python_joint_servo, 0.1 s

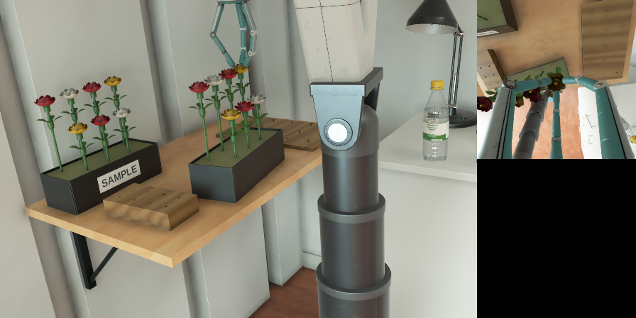R joints 74 79 -66 122 -89 98 1, 360 -317 272, 1 0 -100, -76 -65 -1, 26, tips 0 -18 199, 18 10 199, -17 10 199. Torso joints 509. Base. Camera -235 845 498, 45 -82 -35, -89 -44 -10
arm.servo_j([1.285, 1.384, -1.152, 2.130, -1.549, 1.708, 0.025])
arm.gripper.move(0.026)
arm.move_thumb(0.000, -0.018, 0.199)
arm.move_index(0.018, 0.010, 0.199)
arm.move_middle(-0.017, 0.010, 0.199)
torso.move(0.509)
base.move(0.000, 0.000, 0.000)

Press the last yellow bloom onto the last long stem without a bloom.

arm.servo_j([1.261, 1.391, -1.168, 2.129, -1.569, 1.681, 0.017])
arm.gripper.move(0.021)
arm.move_thumb(0.000, -0.016, 0.199)
arm.move_index(0.015, 0.009, 0.199)
arm.move_middle(-0.015, 0.008, 0.199)
